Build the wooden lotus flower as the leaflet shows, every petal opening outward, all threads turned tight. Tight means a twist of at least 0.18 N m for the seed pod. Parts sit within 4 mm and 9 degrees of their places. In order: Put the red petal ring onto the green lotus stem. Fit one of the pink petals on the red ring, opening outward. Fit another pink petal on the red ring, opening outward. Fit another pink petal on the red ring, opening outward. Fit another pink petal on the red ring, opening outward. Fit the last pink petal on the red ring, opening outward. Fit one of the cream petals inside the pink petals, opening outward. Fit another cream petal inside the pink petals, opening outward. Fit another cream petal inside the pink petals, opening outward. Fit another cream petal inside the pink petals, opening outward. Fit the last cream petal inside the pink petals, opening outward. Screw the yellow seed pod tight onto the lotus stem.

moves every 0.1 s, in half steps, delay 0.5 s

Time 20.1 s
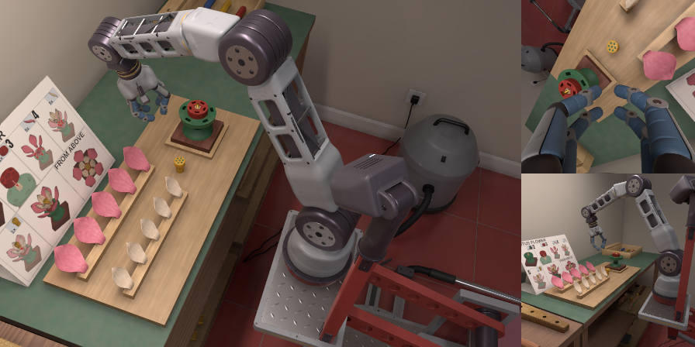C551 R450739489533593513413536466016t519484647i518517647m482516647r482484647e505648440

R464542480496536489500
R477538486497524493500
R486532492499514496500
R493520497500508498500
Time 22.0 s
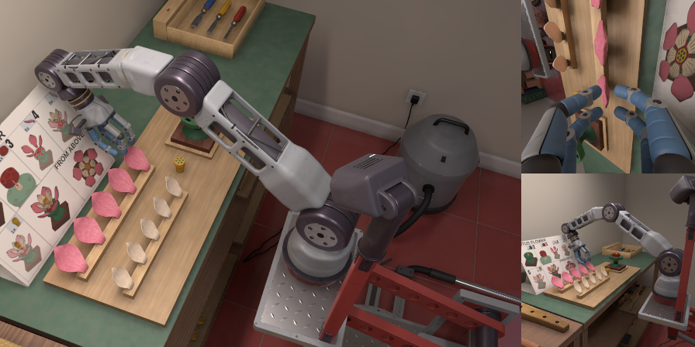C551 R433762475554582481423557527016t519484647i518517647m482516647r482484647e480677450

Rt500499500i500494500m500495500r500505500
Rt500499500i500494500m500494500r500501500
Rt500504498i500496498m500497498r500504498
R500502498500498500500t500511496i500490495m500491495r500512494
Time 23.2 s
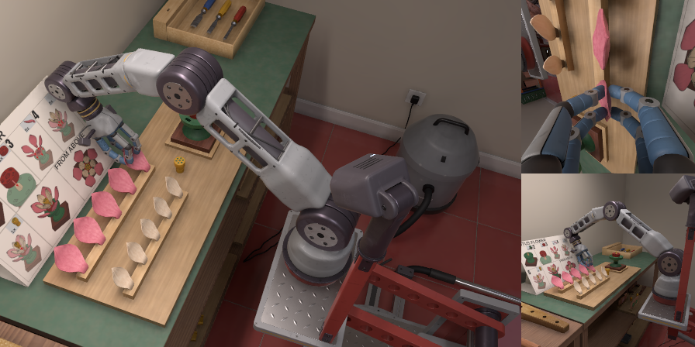C551 R436767474554582481422557526000t518491646i518507646m482507646r482491646e481675449

R552424568500540502500
R568432589500554502500
R578438601503564504500
R583442606503566504500
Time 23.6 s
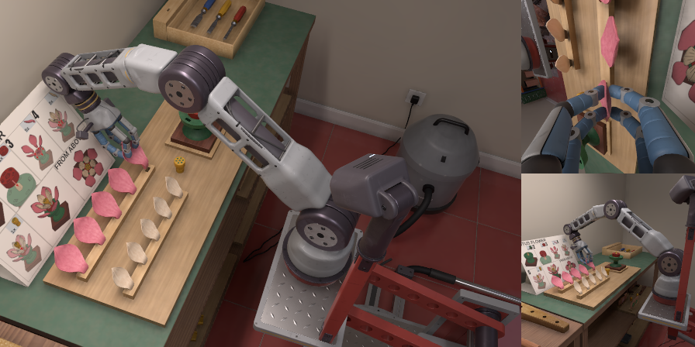C551 R436758475553582481423557528000t518491646i518507646m482507646r482491646e483672449

R583440604502566502500
R581442605502566502500
R581442605504566501500
R583446604504564501500
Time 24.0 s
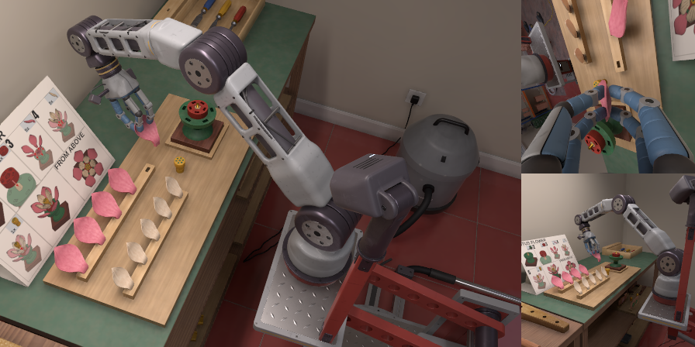C551 R448744490542584465436555553000t518491646i518507646m482507646r482491646e496664459

R577462595504560501500
R566488581504552499500
R548522560502538500500
R530548539502524500500
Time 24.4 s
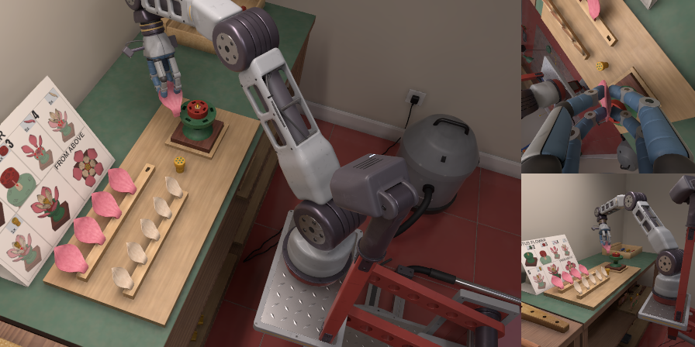C551 R464732511521585452466553578000t518491646i518507646m482507646r482491646e512660470

R516558519502512500500
R506554509500506500500
R502540502500502500500
R500520500
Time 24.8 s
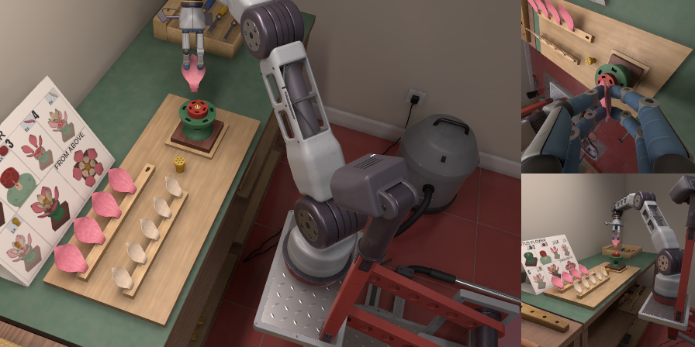C551 R477729528502586449496551586000t518491646i518507646m482507646r482491646e523660478

hold
hold
hold
hold
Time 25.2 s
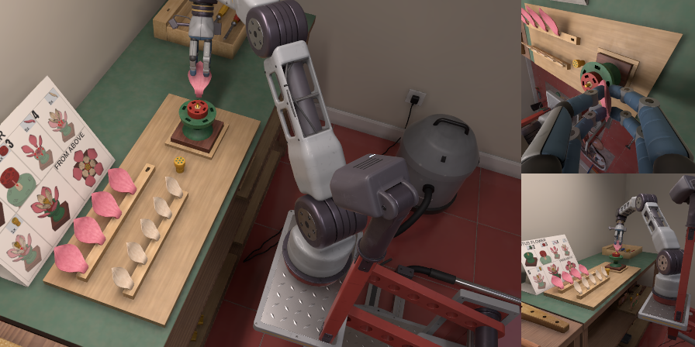C551 R479740531499586449502551586000t518491646i518507646m482507646r482491646e524663481

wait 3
R500504500498500500500
R500508502494500501500
R500512502492500502500
R502512502494500501500
R500512500496502501500
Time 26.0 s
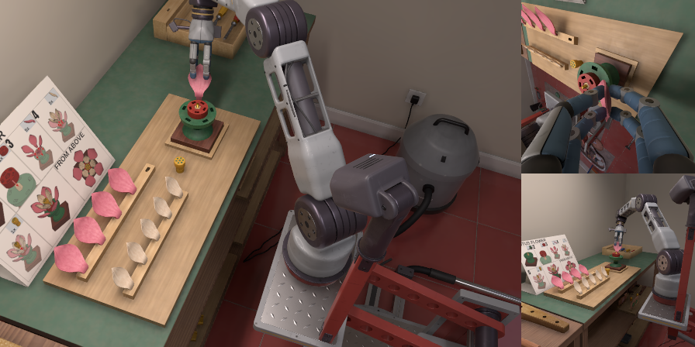C551 R479740530499586450501550586000t518491646i518507646m482507646r482491646e524662481

R500512500
R500512500
R500510500
R500512500
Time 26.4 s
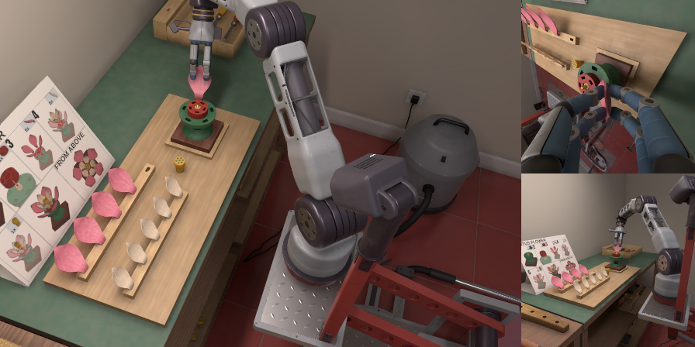C551 R479742530499584446501554584000t518491646i518507646m482507646r482491646e524665483

R500512500
R500510500
hold
Rt500513494i500480489r500519491
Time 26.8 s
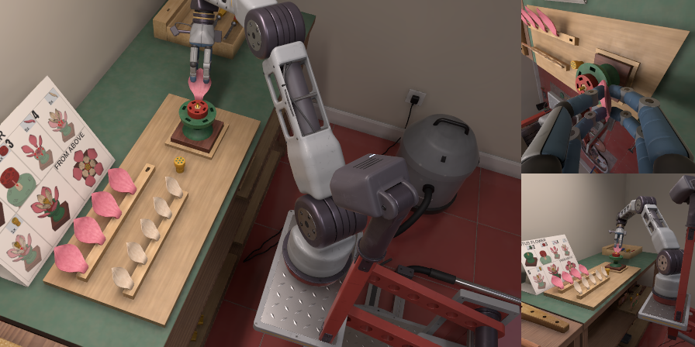C551 R479744530498584446501555584000t518491646i518507646m482507646r482491646e524665484

hold
hold
Rt500507497i500490495m500491496r500510496
Rt501500500i500500501m500499500r500501500
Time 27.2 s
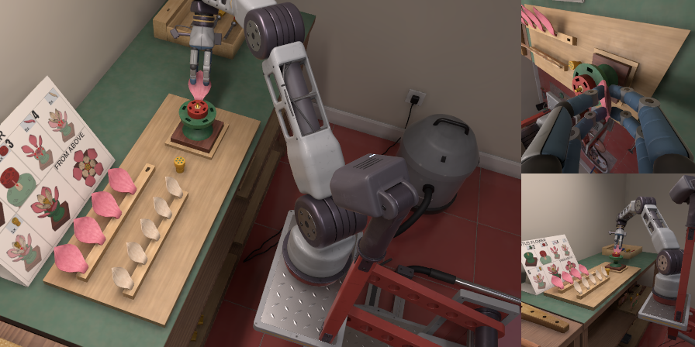C551 R479746530498584446501555584000t518491646i518507646m482507646r482491646e523666484

Rt500499500i500501500m500501500r500499500
hold
Rt500499499i500500499m500500499r500499499
Ri500501499m500501499
Rt500495500i500505500m500505500r500495500
Rt500494500i500508500m500508500r500494500
Ri500506500m500506500
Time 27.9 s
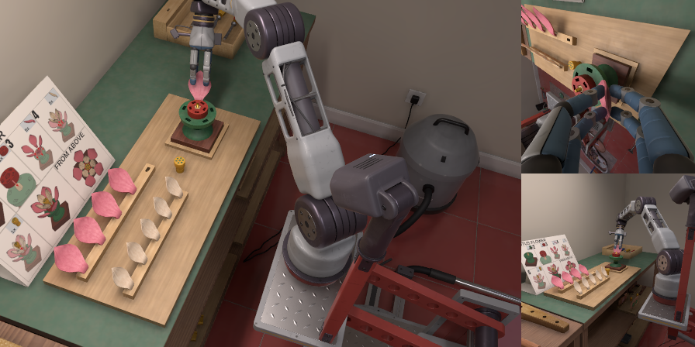C551 R479746530498584446501554584004t518490647i518509647m482509647r482490647e523666484

Rt500498500m500503500
R501492506r500499500
R501476516
R501456524
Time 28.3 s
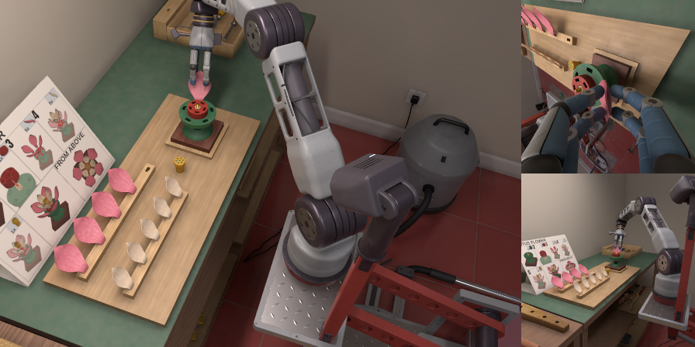C551 R479746530498584446501554584012t519485646i518513647m482513646r482486646e523666484

R501436526
R489432504500492500500
R467442464500478500500
R441470424498464498500
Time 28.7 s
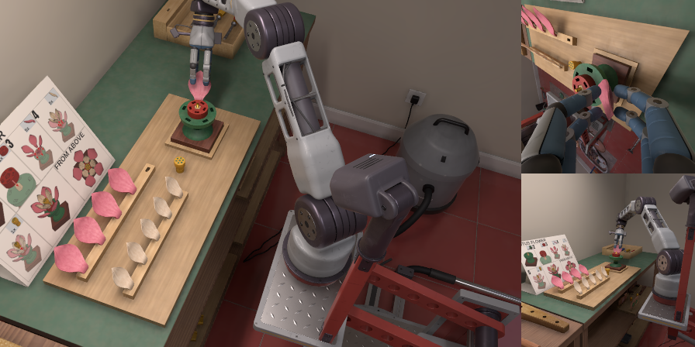C551 R480744532498584446501555584017t519483646i518516646m482516646r482483646e523666484

R428502402498454498500
R421528393498450498500
R422534389500450500500
R420538389500450500500
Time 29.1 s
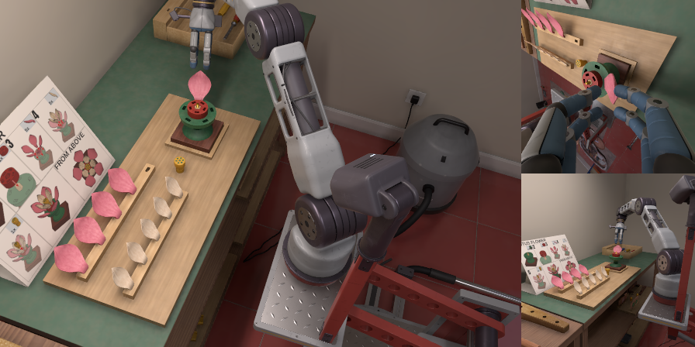C551 R477732532501584446496554584017t519483646i518516646m482516646r482483646e522666484

R420536389498450500500
R420538389498450498500
R422536389500450498500
R422538389500450500500
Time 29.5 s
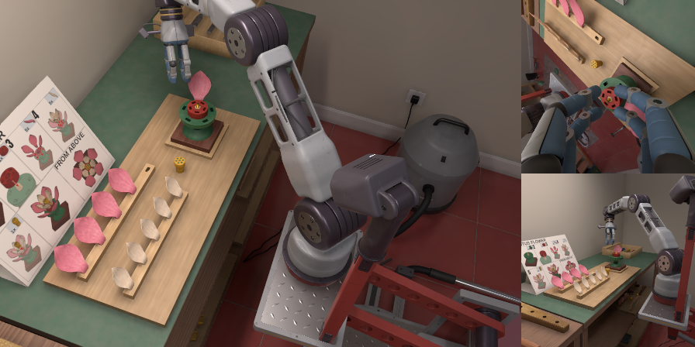C551 R462735512520583448470555578017t519483646i518516646m482516646r482483646e510663473

R422538389498450500500
R424536390498452500500
R427538396500454498500
R436536410500462500500
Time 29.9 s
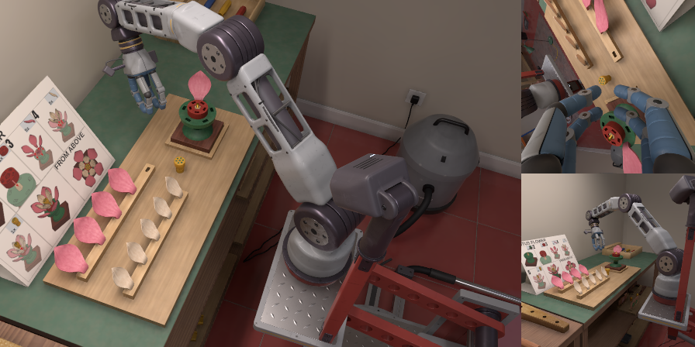C551 R447742489537583458445556562017t519483646i518516646m482516646r482483646e497665460

R450534430500470500500
R469532453500480500500
R480534471500488500500
R489528486500494500500
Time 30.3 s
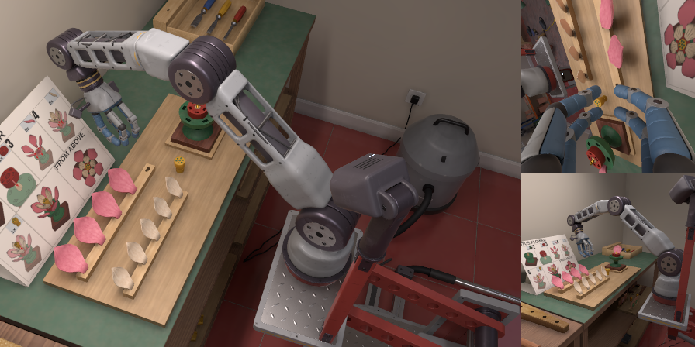C551 R432750468550582472428557540017t519483646i518516646m482516646r482483646e484670447

hold
hold
hold
hold
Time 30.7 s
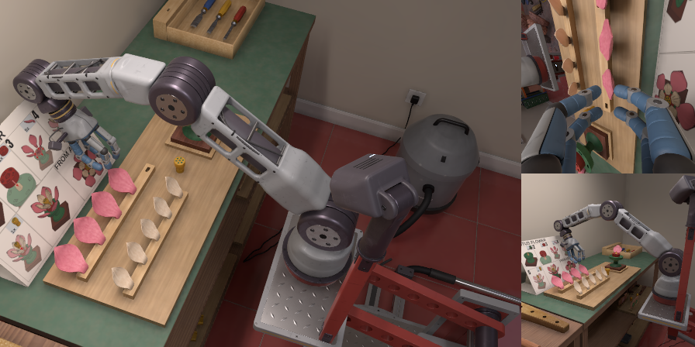C551 R424757457554582481423557528017t519483646i518516646m482516646r482483646e476676440

hold
hold
hold
R507512497
R515522495
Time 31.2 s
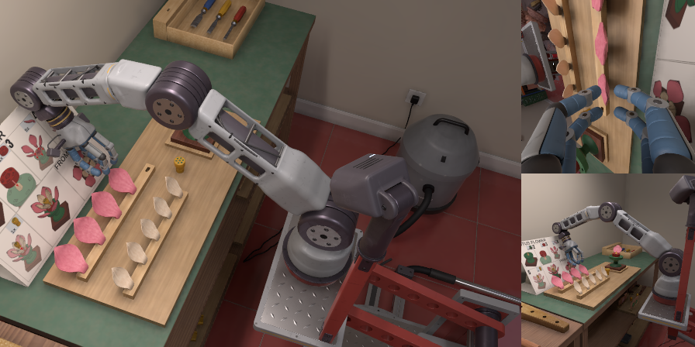C551 R424758457554582482422557527017t519483646i518516646m482516646r482483646e476677440

R521530492
R521530492t500501500i500499500r500501500
R519530492t500504500i500496500m500496500r500504500
R517524495
R510514498t500504500i500495500r500504500
R504506499t500504500i500495500m500496500r500504500
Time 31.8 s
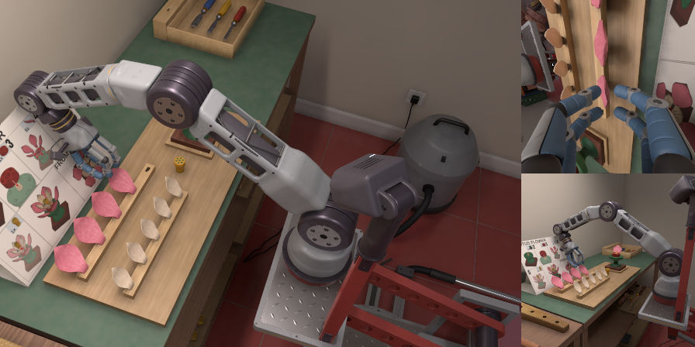C551 R426762456554582482422557527017t519483646i518516646m482516646r482483646e477675440

Rt500504500i500495500r500504500
Rt500499500i500495500m500496500r500504500
Ri500495500m500496500r500502500
Ri500499500m500496500r500499500
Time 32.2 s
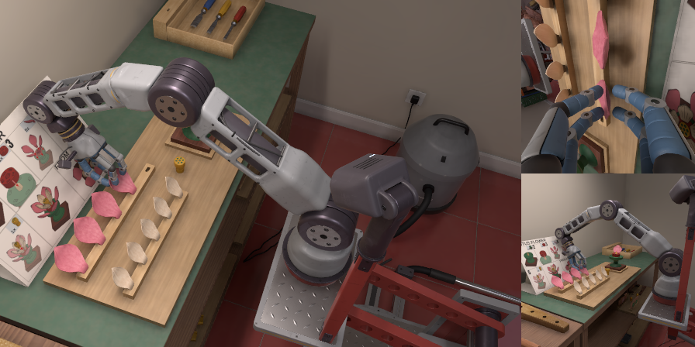C551 R430767454554582482422557527009t519487646i518513646m482513646r482487646e477674439

Rm500496500
Rt500502499i500495498m500497499r500505498
R500498500t500508497i500488495m500491495r500513495
R500488500t500512495i500481491m500484491r500520491
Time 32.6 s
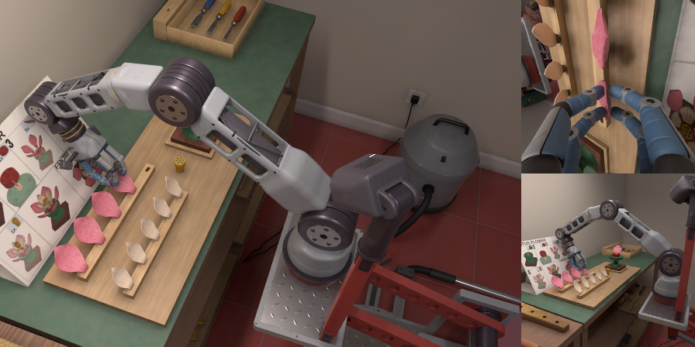C551 R430767454554582482422557527004t519488646i518508647m482509646r482489647e477674439

R498474500t500513494i500481490m500482490r500521490
R498458500
R501448504500504500500r500519491
R523440522500522500500t500512495
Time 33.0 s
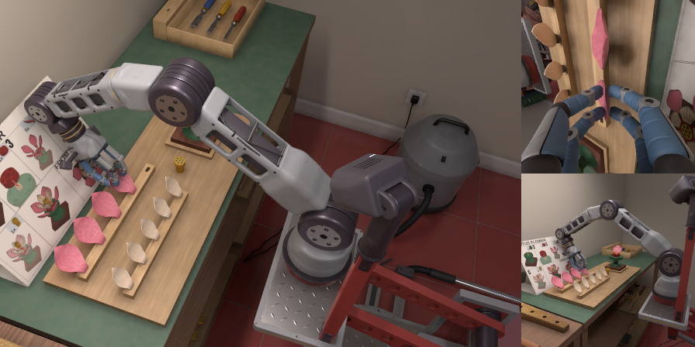C551 R430767454554582482422557527002t519488646i518506646m482507646r482489647e477674439

R547440544498546500500
R571446564498570502500
R583458572500582500500
R590466578500588500500
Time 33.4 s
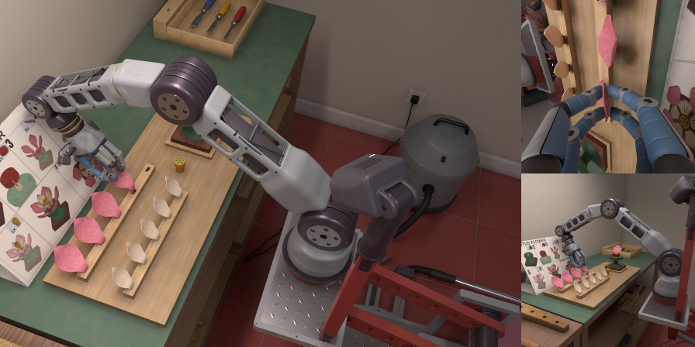C551 R430760455554582481423557528000t518489646i518505646m482507645r482491646e479671439

R590468578500588500500
R590468576500588500500
R590468575502588500500
R592470574502588500500
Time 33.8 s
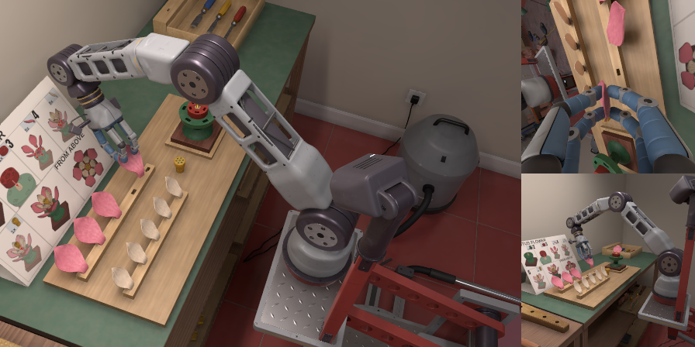C551 R441749465540583461440556557000t518489646i518505646m482506645r482491646e493660448

R593468574502588500500
R591468572502588500500
R589468573502588500500
R589468571502588500500
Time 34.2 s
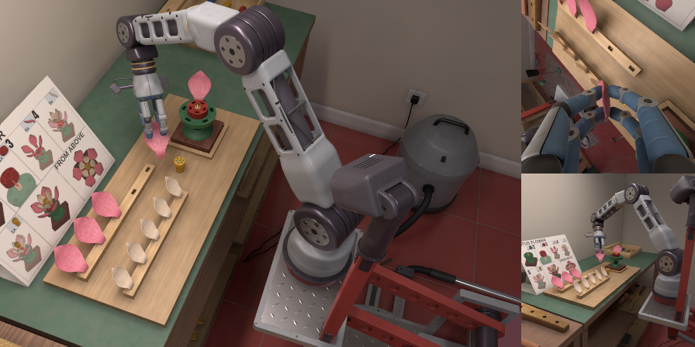C551 R459743480510583445485556581000t518489646i518505646m482506645r482491646e514649456

R589470571502588500500
R586476567502584500500
R581490562502580498500
R567512550502566498500
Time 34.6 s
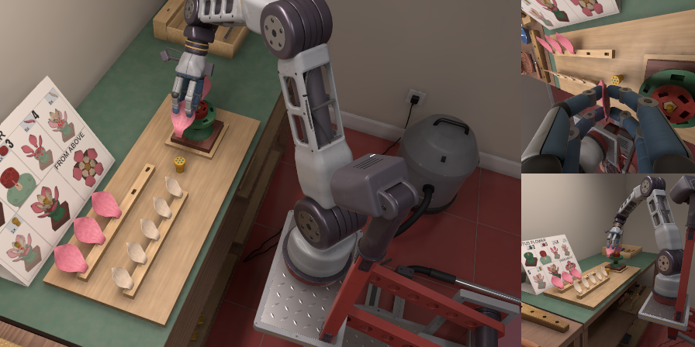C551 R476736495476583450535555576000t518489646i518505646m482506645r482491646e535640454

R548530538500548498500
R527544523500528500500m500483492
R512542510502512500500
R502528502
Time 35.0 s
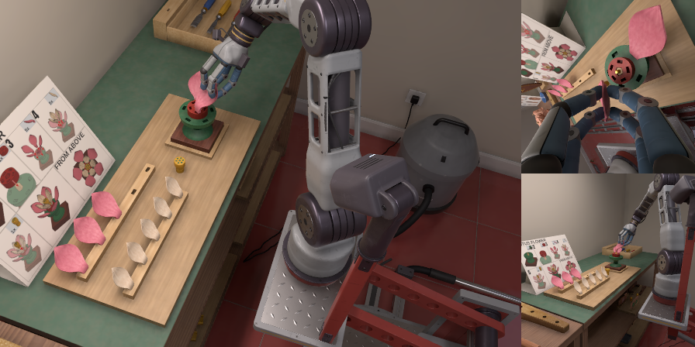C551 R493732509453584472572555543000t518489646i518505646m482506645r482491646e549634447

hold
hold
R500500500
hold
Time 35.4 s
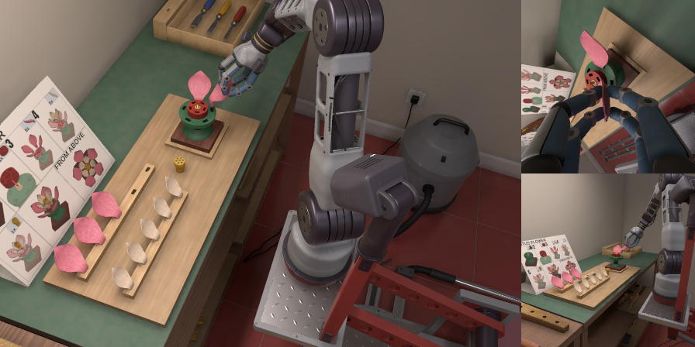C551 R500739515448584484580555525000t518489646i518505646m482507646r482491646e552634448

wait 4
R500502502498502500500
R501504504496504501500
R503508504494504503500
R503510504494504503500
R502512502494502503500
R500510502
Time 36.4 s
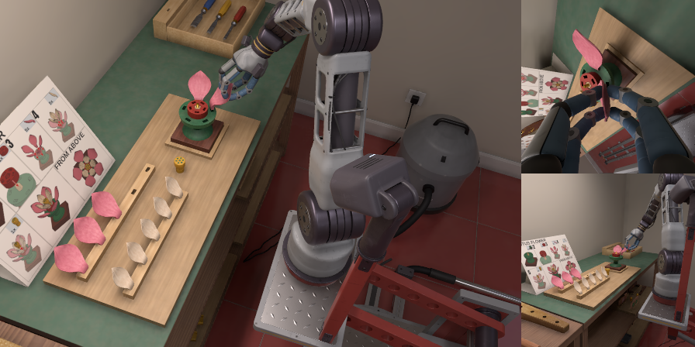C551 R500740515448584484580554525000t518489646i518505646m482507646r482491646e552634448

R500510500
R500510500
R500510500
R500510500
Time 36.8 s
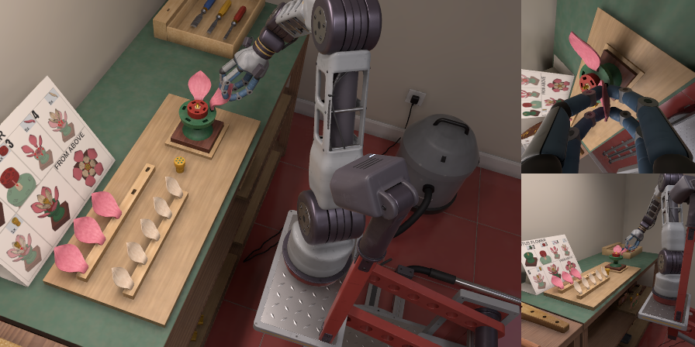C551 R500742516446583483580556521000t518489646i518505646m482507646r482491646e552635451

R500510500
R500512500
hold
R500504500
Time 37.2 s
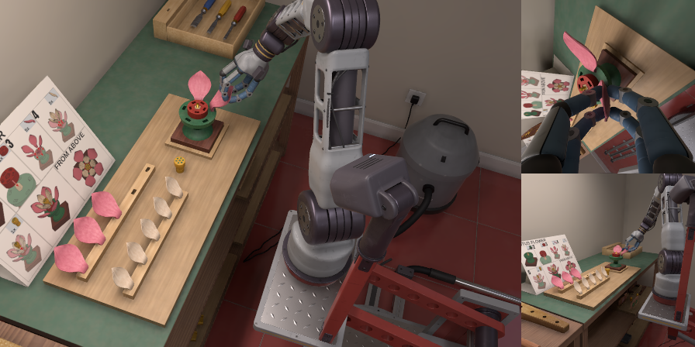C551 R500744516446582482579557520000t518489646i518505646m482507646r482491646e552636452

hold
hold
Rt500507497i500491496m500492496r500510496
Rt500499500i500499500m500499500r500501500
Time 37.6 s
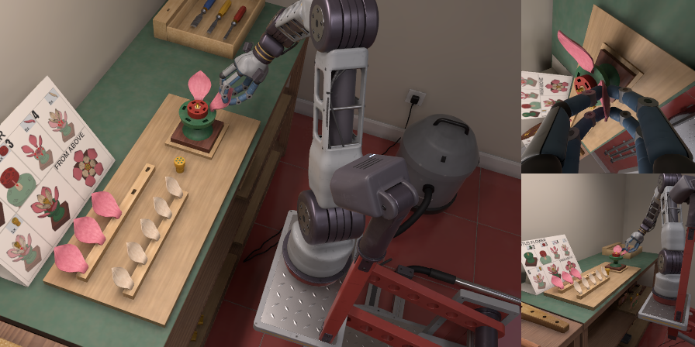C551 R500746516446582482579557520000t518489646i518505646m482507646r482491646e551636453

Ri500501500m500501500r500499500
hold
R500502500t500499500i500501500m500501500r500499500
hold
Rt500496500i500504500m500504500r500496500
hold
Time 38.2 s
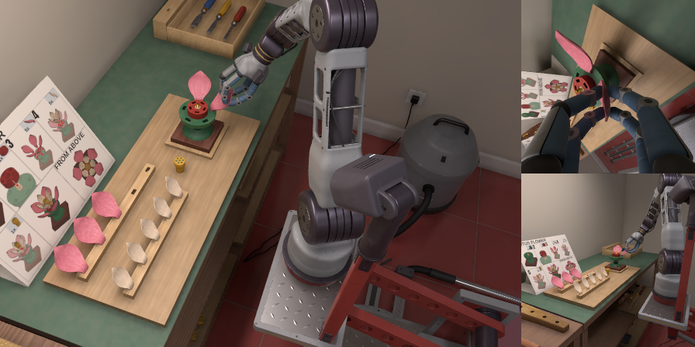C551 R500746516446582482579557520002t518488646i518506646m482508646r482490647e551636453

Ri500504500m500504500r500496500
Ri500506500m500504500
R507490503t500501500i500506500m500504500
R515476505
R524454508
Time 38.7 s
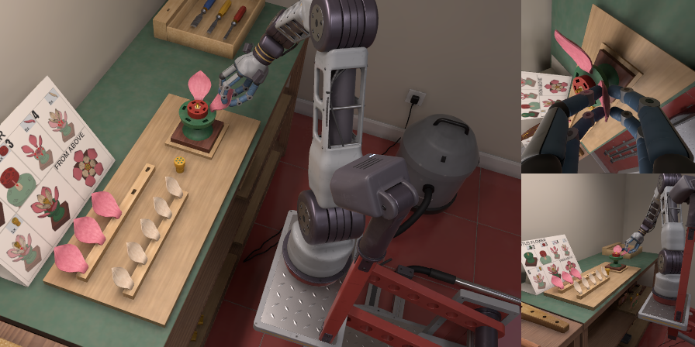C551 R500746516446582482580557520008t518485646i518509646m482510646r482487647e551636454

R526434509
R505428493500486500500t500499500
R465438466500464500500
R427464437500440500500
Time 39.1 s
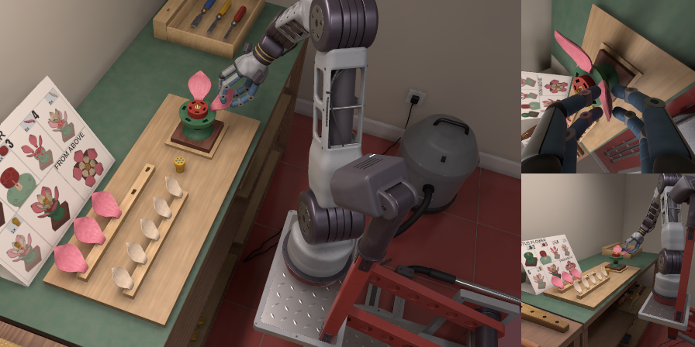C551 R501745516446582482580557520015t518484646i518515646m482515646r482484647e552636453

R405492420500424500500
R396514412500416500500
R393522408500414502500
R393524408498414502500
